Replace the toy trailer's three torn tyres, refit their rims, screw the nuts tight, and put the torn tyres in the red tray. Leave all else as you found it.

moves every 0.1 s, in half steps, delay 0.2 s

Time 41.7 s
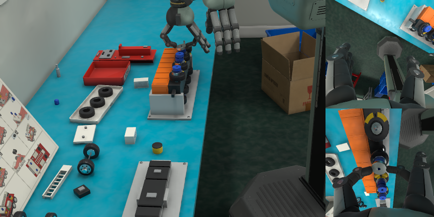C529 R505666644500600500599500485029t500475628i523587642m500522630r477586642e506564712 L530625560501600500476500597126t500576645i523426647m500426647r477426647e592541521

hold
Rt500506501m500489498r500499501
Rt500495511i500499500m500504510r500496502
Rt500475519i500493503m500525519r500495502
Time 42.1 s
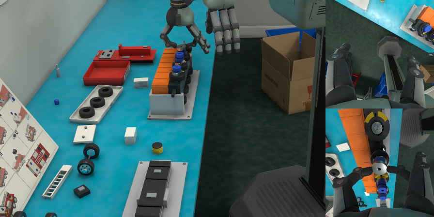C529 R505667644500600500599500485029t500475627i523587642m500522630r477586642e506565712 L530625560501600500476500597126t500576645i523426647m500426647r477426647e592542521

Rt500455517i500490504m500545516r500490504
Rt500456508i500493502m500545506r500492502
R504498503i500496501r500494502
hold
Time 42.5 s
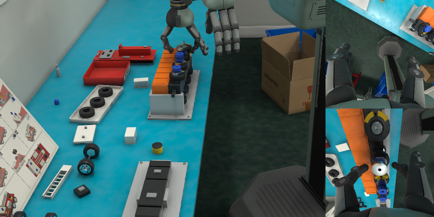C529 R505668644500600500599500485089t500447647i523575648m500554649r477578645e506565712 L529626560501600500476500597126t500576645i523426647m500426647r477426647e592542521

Rt500493498i500501498
Ri500501499m500502500
R501494502t500504499i500497499m500496500r500496500
R501482502t500509500i500494499m500492500r500493500
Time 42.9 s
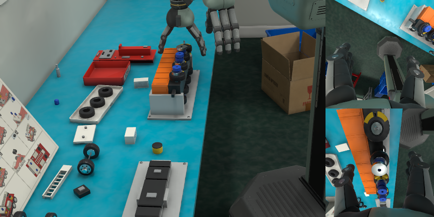C529 R505667644500600500599500486126t500426645i523573647m500573646r477574647e506565712 L530625560501600500476500597126t500576645i523426647m500426647r477426647e592542521

R503468505t500512500i500491500m500489500r500490500
R505458511t500510500i500490500m500489500r500490500
R506464526t500508500i500490500m500489500r500489500
R507480548t500506500i500489500m500489500r500489500
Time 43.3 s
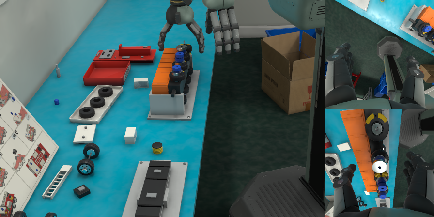C529 R505663645500600500599500485112t500435645i523566647m500564647r477565647e508562714 L530626560501600500476500597126t500576645i523426647m500426647r477426647e592542521

R510494562t500506500i500489500m500489500r500489500
R510498566t500506500i500489500m500489500r500489500e521500559
R508502558t500506500i500489500m500488500r500489500
R508508545t500507499i500489500m500488500r500489500
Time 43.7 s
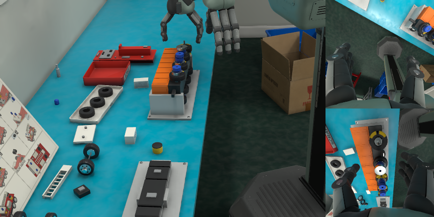C529 R507659655500600499599500486091t500442646i523553647m500551647r477552647e512561726 L530625560501600500476500597126t500576645i523426647m500426647r477426647e592542521

R506512526t500508499i500490500m500495500r500490500
R503512512t500509500i500495500m500495500r500495500
R501508502t500510500i500496500r500497500
R500504500t500510500
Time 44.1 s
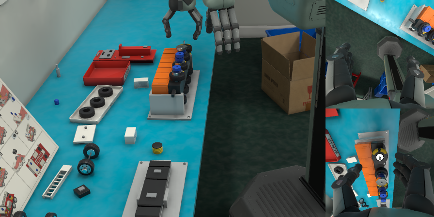C529 R508661663500600499599500485073t500450645i523540647m500540647r477540647e514563733 L530625560501600500476500597126t500576645i523426647m500426647r477426647e592542521

Rt500502500i500497500m500498500r500497500
Ri500499500m500499500r500499500
Rt500502500
Ri500498500m500499500r500499500
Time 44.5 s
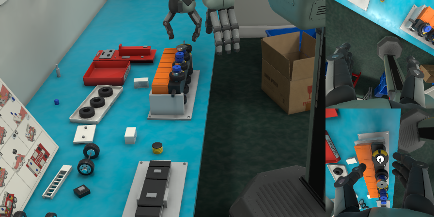C529 R508662663500600500599500485063t500457645i523538647m500537647r477537647e514564732 L530625560501600500476500597126t500576645i523426647m500426647r477426647e592542521

Rt500510499i500495499m500496499r500496499
Rt500502500i500500499m500501500r500500499
Rt500501500i500502500m500501500r500501500
R503506501
R503518501
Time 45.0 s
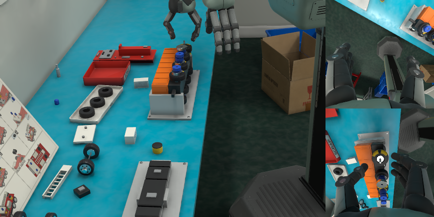C529 R508662663500600500599500485057t500462645i523536646m500537647r477536646e513564732 L530625560501600500476500597126t500576645i523426647m500426647r477426647e592542521

R503530501
R502540499
R503538501t500504500i500496500m500497500r500496500
R503528501t500505500i500495500m500495500r500495500
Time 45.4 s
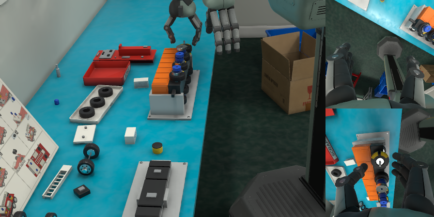C529 R508668663500600500599499486058t500461645i523538647m500537647r477537647e511567731 L530625560501600500476500597126t500576645i523426647m500426647r477426647e592542521

R503514501t500505500i500495500r500495500
Rt500505500i500495500m500495500r500495500
R503500501t500505500i500495500m500499500r500495500
Rt500503500i500499500m500499500r500499500
